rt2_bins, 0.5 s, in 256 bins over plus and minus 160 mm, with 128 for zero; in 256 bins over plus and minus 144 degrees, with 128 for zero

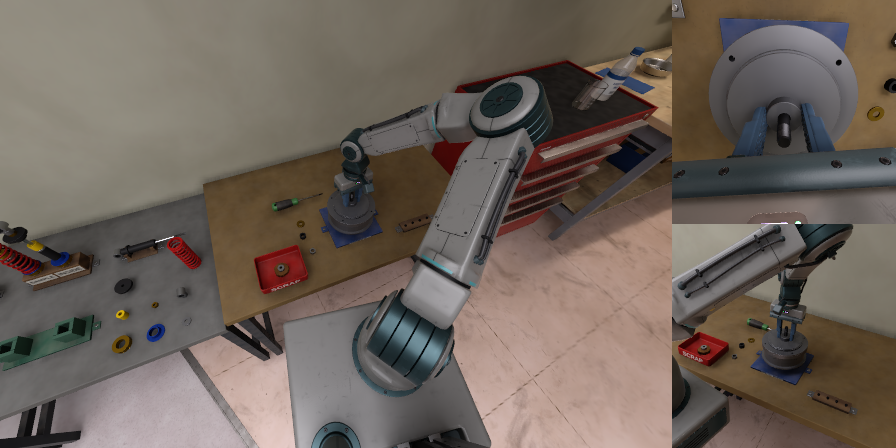R 529 -37 123, 0 1 -100, -28 96 1, 35. Base. Head -12 55. Camera -7 135 797, 55 -12 -82, -22 -98 0

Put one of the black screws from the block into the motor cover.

0 128 128 139 128 128 128 139 128 128 128 128 128
